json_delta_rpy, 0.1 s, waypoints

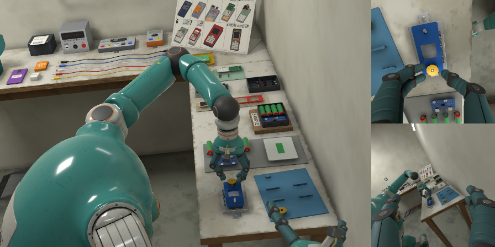R 442 -342 282, 31 95 -7, 85 -31 -42, 126, tips 0 -75 146, 12 74 147, -12 74 147. L 421 120 62, -1 -1 -100, -91 42 0, 30, tips 0 24 145, 12 -24 146, -12 -22 146. Base. Camera 100 -1039 995, 15 84 -52, 97 -24 -11

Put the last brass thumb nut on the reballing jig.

{"right": {"position": {"x": 0.1, "y": 0.2, "z": 0.0}}, "left": {"position": {"x": 15.9, "y": -22.9, "z": 6.0}, "rotation": {"roll": 0.2, "pitch": 0.1, "yaw": 25.8}, "grip": 0.26, "thumb": {"thumb_x": 0.0, "thumb_y": 1.0, "thumb_z": -0.2}, "index": {"index_x": 0.0, "index_y": -1.1, "index_z": 0.0}, "middle": {"middle_x": 0.0, "middle_y": -1.7, "middle_z": -0.1}}, "base": {"forward": 0.2, "left": 0.0, "turn_left": 0.0}}
